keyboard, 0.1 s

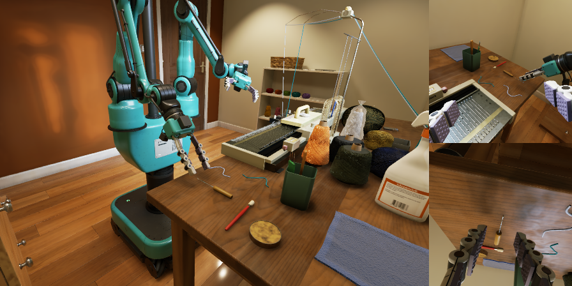R -37 300 568, 48 74 -47, 70 0 72, 44. L 119 124 887, -6 33 -94, -94 -35 -6, 116. Camera 1095, 2 36 93, 100 -4 0

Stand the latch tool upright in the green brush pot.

R> d1 f4 s2 q1
